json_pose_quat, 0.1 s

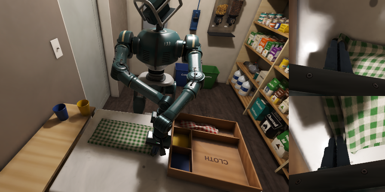R 470 63 869, 1 -10 -99, -3 -99 10, 3. L 604 55 869, 0 -10 -100, -4 -99 10, 2. Base. Camera 1021 48 1535, -79 -10 -61, -15 99 2
{"right": {"position": [0.470, 0.063, 0.869], "rotation": [0.050, 0.999, -0.013, 0.005], "gripper": 0.003}, "left": {"position": [0.604, 0.055, 0.869], "rotation": [0.049, 0.999, -0.019, -0.001], "gripper": 0.002}, "base": [0.000, 0.000, 0.000]}

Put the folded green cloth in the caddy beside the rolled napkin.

{"right": {"position": [0.467, 0.058, 0.896], "rotation": [0.033, 0.999, -0.011, 0.018], "gripper": 0.001}, "left": {"position": [0.605, 0.052, 0.895], "rotation": [0.044, 0.999, -0.020, 0.014], "gripper": 0.000}}
